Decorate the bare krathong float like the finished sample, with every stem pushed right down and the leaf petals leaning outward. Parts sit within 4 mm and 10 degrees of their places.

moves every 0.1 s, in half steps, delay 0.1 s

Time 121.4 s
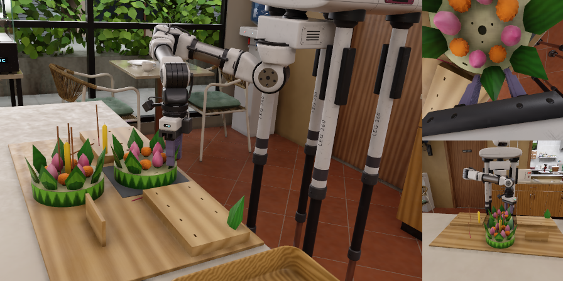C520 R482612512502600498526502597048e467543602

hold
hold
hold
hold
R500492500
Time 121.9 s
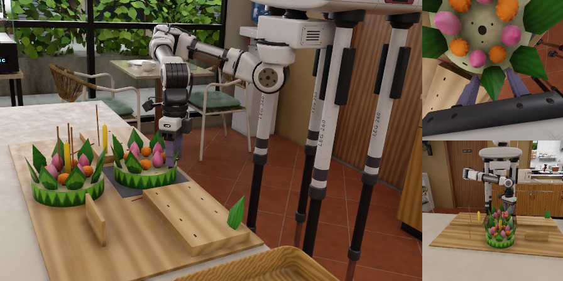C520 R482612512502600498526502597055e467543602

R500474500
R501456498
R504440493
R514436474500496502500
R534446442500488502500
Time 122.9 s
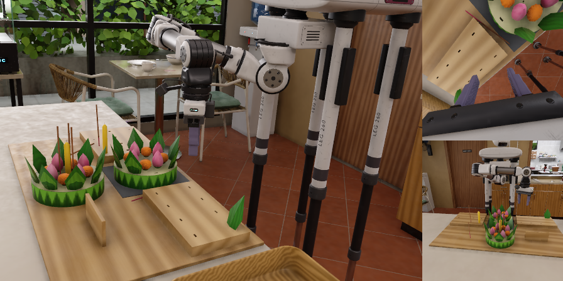C520 R498594486502600499500501600058e468534576

R565496399500454502500
R567498398500456500500
R566504396498460500500
R562520403498466500500
R551544419498476500500
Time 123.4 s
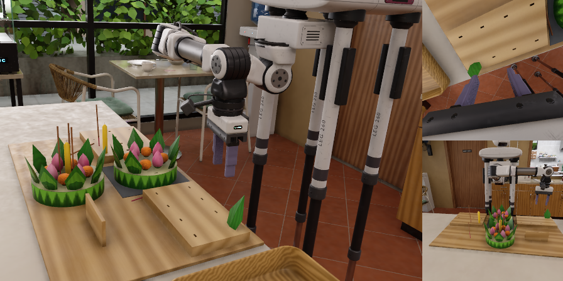C520 R515594458501600500461500592058e476537543

R535556443498486500500
R515550471498494500500
R504534491498498500500
R500516498
hold
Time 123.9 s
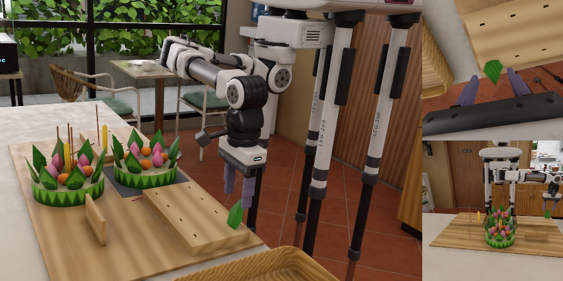C520 R521605448500600500452500588058e482544529

R500500500
hold
R500508502
R500524502500498500500
R500536502500496500500
R500540502
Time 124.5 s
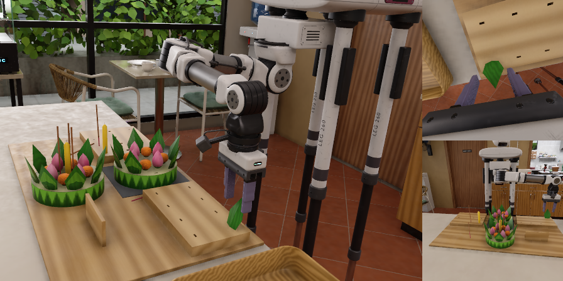C520 R521608448500600500451500587058e482545529

R500536502
R502526500
R500516500
R500510500
R500506500500500500460
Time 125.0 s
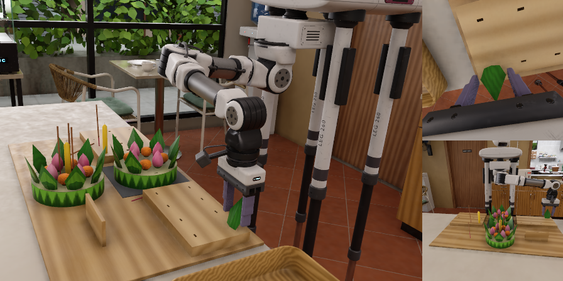C520 R521616448500600500451500587058e482549529

R500502500500500500460
R500500500500500500460
R500500500500500500460
R500500500500500500490
R500500500500500500490
R500490500500500500490
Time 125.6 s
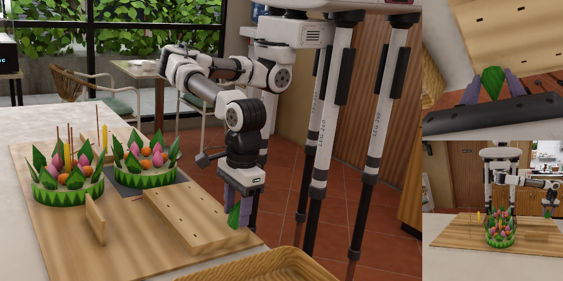C520 R521616448500600500451500587048e482549529

R500472500
R497452503500502500500
R488432511500508500500
R474426527500520500500
R451438550500538500500e469468557
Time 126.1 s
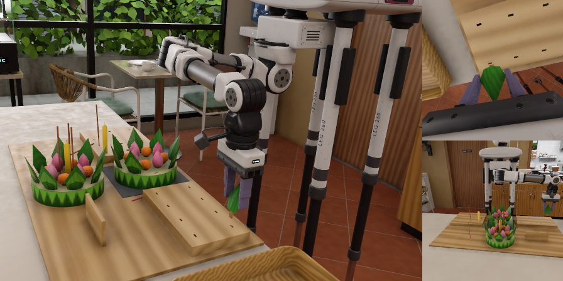C520 R520604450500600500454500589048e481544531

R434460565502554500500
R426482573501568498500
R426496573501578498500
R430500572502582500500
R431502569500582500500
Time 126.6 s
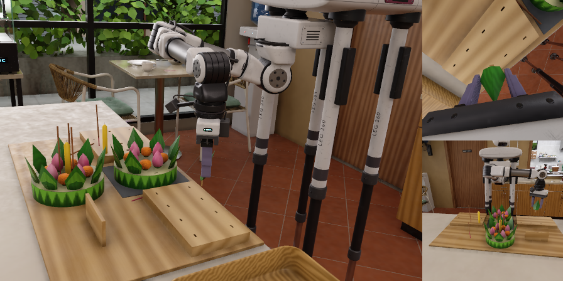C520 R502597468501600499512500599048e472537551

R431502569500582500500
R430504572500580500500
R424504575500576500500
R424508575500566500500e494494588
R428514572502550500500
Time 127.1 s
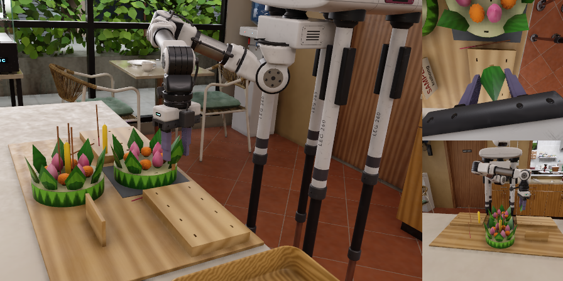C520 R483598488501600498576501565048e469531576

R441520559502532500500
R464526536500514500500
R484524517500504500500
R495514503
hold
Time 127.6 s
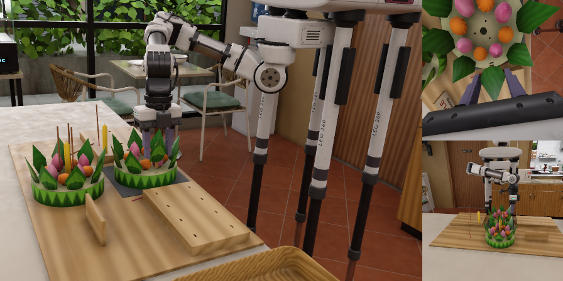C520 R473604500501600498587500549048e468533590

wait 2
R500502500
R500506500
R500510502500498500500
R500512502
R500512500
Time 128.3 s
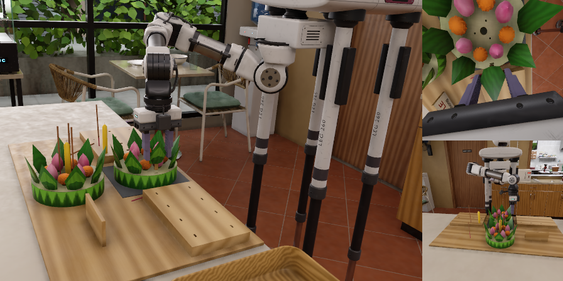C520 R473605500501600498587500549048e468533590

R502512500
R502510500
R500510500
R500512500
R500512500
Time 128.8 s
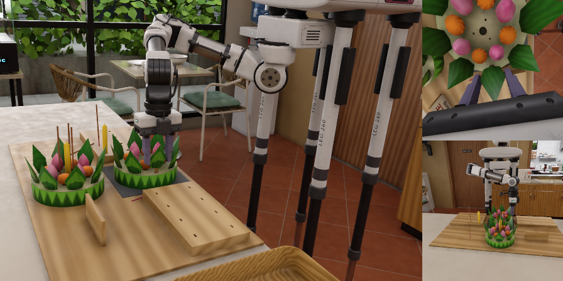C520 R473608500501600498587501550048e468535590

R500512500
R500512500
R500512500
R500508500
R500504500
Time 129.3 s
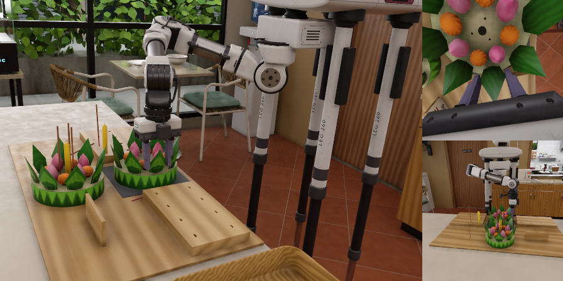C520 R473611500501600498587500550048e467536589

hold
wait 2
R500500500500500500510
R500500500500500500507
hold
hold
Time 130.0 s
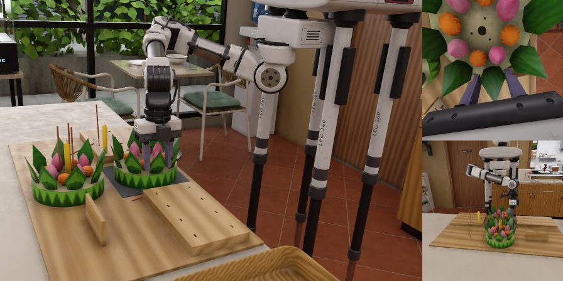C520 R473612500501600498587500550050e467536589

hold
hold
R500492500
R500476500
R498456500500498500500
R497438503500496500500
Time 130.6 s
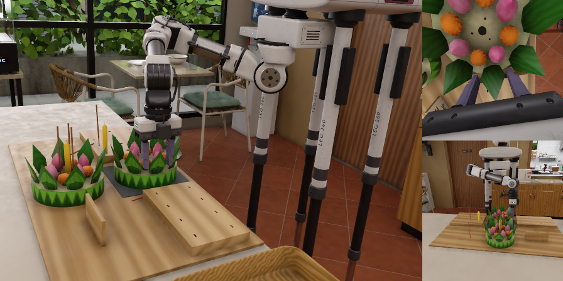C520 R473610500501600498587500550055e467535590

R488430509498486500500
R470434526498470499500
R455448541497450495473e502514549
R445466549496432493500e497532552
R441482550494422493500e496540549
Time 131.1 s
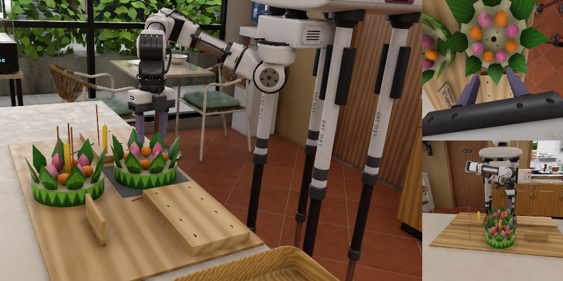C520 R467593505502600497574501568055e470532597

R443492552496416493500e495542538
R445500551498412492500
R447502551498410492500
R445502551500412492500
R446502553502412491500e501500504
